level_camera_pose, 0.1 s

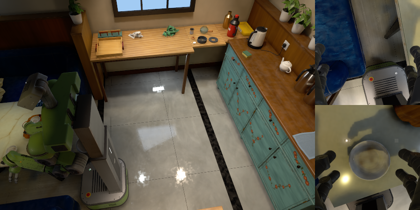R -995 1494 819, -24 97 5, 20 0 98, 97, tips 19 -57 146, 18 56 147, -18 56 147, -18 -56 147. L -990 1408 542, -34 94 4, 11 0 99, 126, tips 18 74 147, 18 -74 147, -18 -74 147, -18 74 147. Base. Camera 2312, 0 77 63, 100 0 0
R251874455476597505520500598097t500500500i500500500m500500500r500500500 L253852385466594504511500599126t500500500i500500500m500500500r500500500 B500500500

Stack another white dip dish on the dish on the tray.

R252877455476597505521500598084t500507500i500495500m500496500r500505500 L253852386466594504511500599126
